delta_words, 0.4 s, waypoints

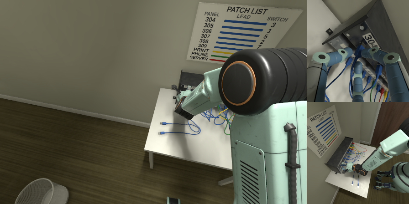R 195 585 525, 24 53 81, 93 -36 -4, 22, tips 0 -20 147, 14 8 145, -18 11 146. Base. Camera 758, 0 78 62, 100 0 0

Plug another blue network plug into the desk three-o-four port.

R right 1 down 3 near 5 tipaway 0 open 1t500500500i502502500m501499500 B500500500
